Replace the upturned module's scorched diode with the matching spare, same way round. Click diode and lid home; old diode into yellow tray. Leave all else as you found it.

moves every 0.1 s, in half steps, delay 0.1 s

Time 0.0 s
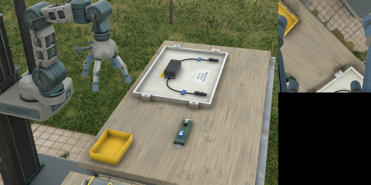C531 R465672565500600500535500594160t500407658i593500658m500593658r407500658e401620597

hold
B505500502
B517500506
B532500512
B545501518
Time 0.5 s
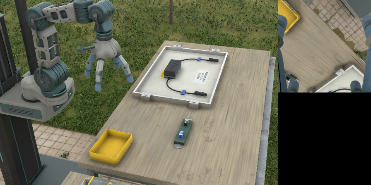C531 R472672564500600500533500594160t500407658i593500658m500593658r407500658e408620595

B552501522
R502500501 B555501521
B552501519
B543501516
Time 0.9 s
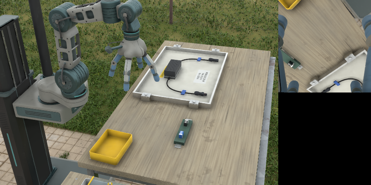C531 R499672564500600500527500596160t500407658i593500658m500593658r407500658e433620591

B530501511
B514500504
R496498499
hold
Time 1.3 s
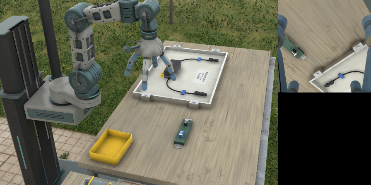C531 R507672564500600500525500597160t500407658i593500658m500593658r407500658e441620590

hold
hold
hold
hold
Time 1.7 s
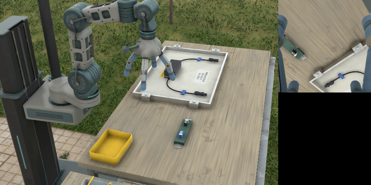C531 R507672564500600500525500597160t500407658i593500658m500593658r407500658e441620590

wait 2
Ri504500498r496500498
Ri513500494r487500493
Ri519500490r481500490
Ri520500488r480500488
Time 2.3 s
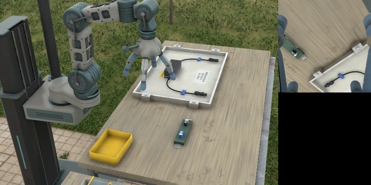C531 R507672564500600500525500597160t500407658i601500654m500593658r399500654e441620590

Ri518500487r484500490
Ri513500490r487500490
Ri508500493
Rr495500496
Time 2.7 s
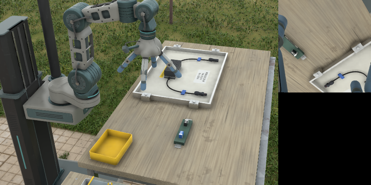C531 R507672564500600500525500597160t500407658i621500640m500593658r379500641e441620590

Rt500503500m500497500
R503502512500506500500t500512500m500488500
R507502525500516500500t500512500
R513504542500522500500t500511499m500489499
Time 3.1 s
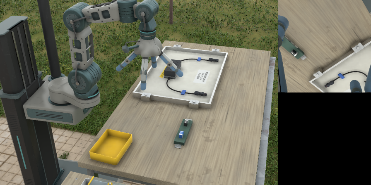C531 R507672566500600500528500596152t500415658i624500638m500586658r376500638e441620591

R516506554500526500500t500511499m500490499
R519508567500528500500t500512500m500489500
R522508579500530500500t500513500m500488500
R524508585500532500500t500513500m500488500
